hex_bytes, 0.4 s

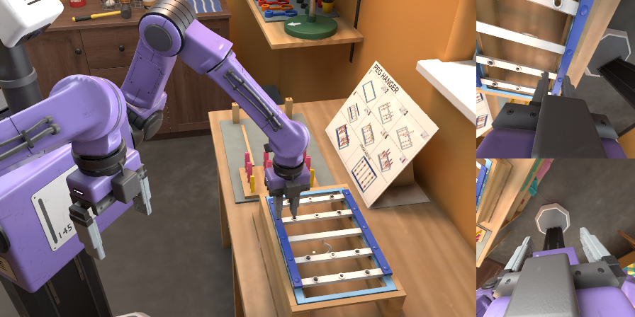R -191 486 476, 0 100 0, -51 0 -86, 94. L 97 749 779, 0 100 -1, -98 0 -21, 28. Base. Camera 910, -1 60 80, 100 2 0

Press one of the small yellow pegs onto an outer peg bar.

80080080080080080000060166981C8077F6452B48800800800
